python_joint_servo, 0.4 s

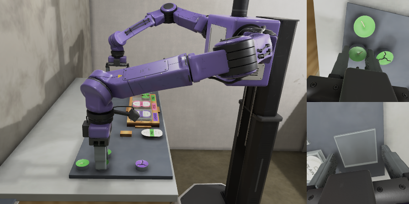R joints 114 49 43 87 -50 -75 -38, 550 -335 50, 0 0 -100, 100 -6 0, 94. L joints 96 59 67 72 -56 -87 35, 563 448 38, 0 0 -100, -3 -100 0, 35. Torso joints 739. Base. Camera 493 1081 454, -10 -93 -36, -100 9 4
right.servo_j([1.987, 0.851, 0.754, 1.521, -0.874, -1.308, -0.667])
right.gripper.move(0.094)
left.servo_j([1.667, 1.036, 1.162, 1.262, -0.977, -1.514, 0.603])
left.gripper.move(0.035)
torso.move(0.739)
base.move(0.000, 0.000, 0.000)

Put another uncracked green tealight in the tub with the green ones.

right.servo_j([1.986, 0.851, 0.755, 1.519, -0.874, -1.308, -0.669])
left.servo_j([1.804, 1.052, 1.131, 1.456, -0.945, -1.611, 0.810])
left.gripper.move(0.032)
